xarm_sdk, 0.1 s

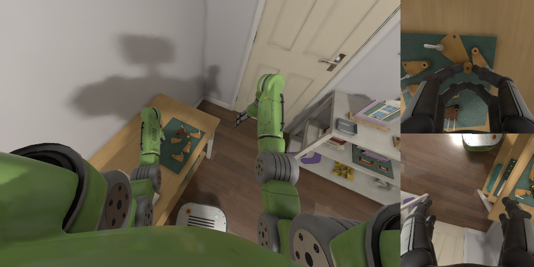R 568 -178 276, 0 0 -100, 0 100 0, 126, tips 18 -74 147, 18 74 147, -18 74 147, -18 -74 147. L 468 351 97, -9 11 -99, 34 94 8, 12, tips 18 14 145, 18 -13 145, -18 -5 142, -18 5 142. Base. Camera 103 12 866, 53 9 -85, 17 -99 0
right.set_servo_cartesian([568.4, -178.5, 276.4, 180.0, -0.1, 180.0])
right.set_gripper_position(850)
right.move_thumb(18.4, -73.8, 146.7)
right.move_index(18.4, 73.6, 146.7)
right.move_middle(-18.4, 73.6, 146.7)
right.move_ring(-18.4, -73.6, 146.7)
left.set_servo_cartesian([468.2, 350.8, 97.1, 175.7, -6.8, 160.3])
left.set_gripper_position(78)
left.move_thumb(18.3, 14.3, 145.5)
left.move_index(18.4, -13.3, 145.2)
left.move_middle(-18.4, -5.3, 142.3)
left.move_ring(-18.4, 5.4, 142.5)
base.move(0.0, 0.0, 0.0)

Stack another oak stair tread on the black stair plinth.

right.set_servo_cartesian([568.6, -178.2, 276.3, 180.1, -0.1, 180.0])
left.set_servo_cartesian([435.7, 383.1, 123.9, 176.0, -6.2, 170.3])
left.set_gripper_position(0)
left.move_thumb(18.3, -2.5, 138.2)
left.move_index(18.4, 10.7, 133.7)
left.move_middle(-18.4, 9.6, 134.7)
left.move_ring(-18.4, -9.7, 134.7)
base.move(-0.2, 0.1, 0.0)
